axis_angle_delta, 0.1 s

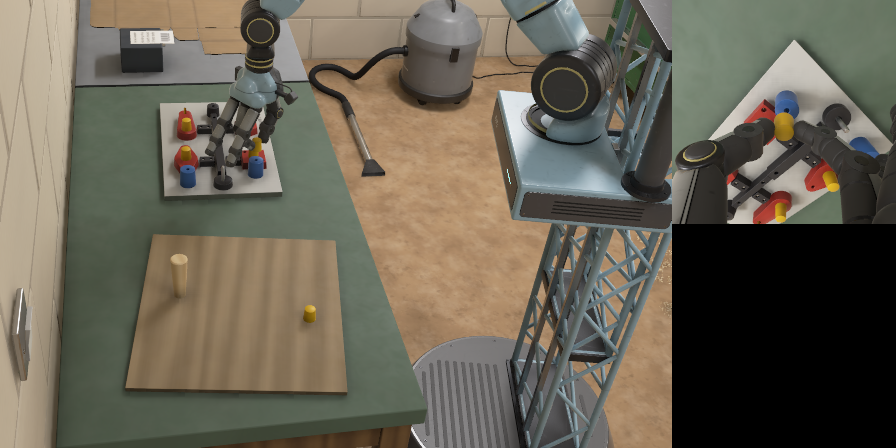R 677 -139 970, -1 0 -100, 61 79 0, 17, tips 0 -21 176, 30 111 168, 0 19 178, -30 113 167. Base. Camera 540 1535 2031, -3 -79 -61, -100 -3 9

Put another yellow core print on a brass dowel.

position: 1.6 -6.4 -0.1; rotation: -0.73 -0.64 -0.24 0.4; gripper: 0.2; thumb: 0.0 0.4 -0.1; index: 0.0 0.0 0.0; middle: 0.0 -0.5 -0.2; ring: 0.0 0.5 -0.4
base: 0.0 0.0 0.0
